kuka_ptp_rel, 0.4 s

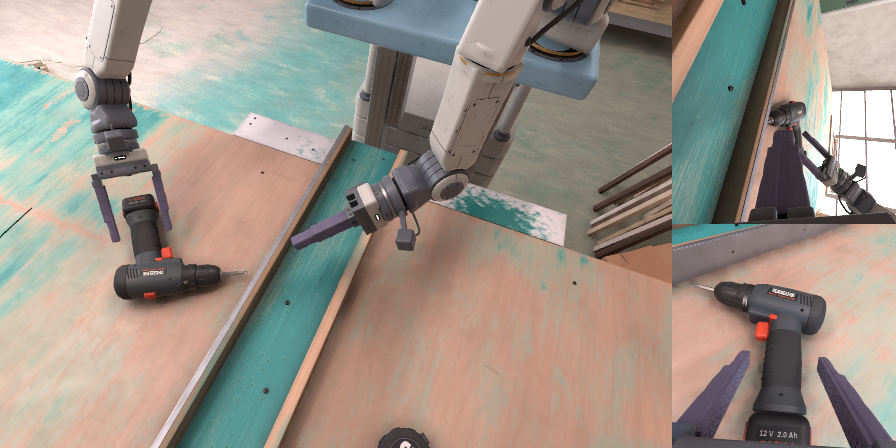R joints 37 71 77 72 48 38, 820 -379 49, 56 46 -69, 70 -71 9, 76. L joints -17 61 116 146 65 92, 763 -91 112, 59 -71 -39, 25 -30 92, 0. Torso joints 770. Camera 1069 71 659, -54 -19 -82, -38 92 4

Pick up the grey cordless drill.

R: PTP_REL {A1 -1.80, A2 3.27, A3 -3.48, A4 1.09, A5 -0.85, A6 0.63}
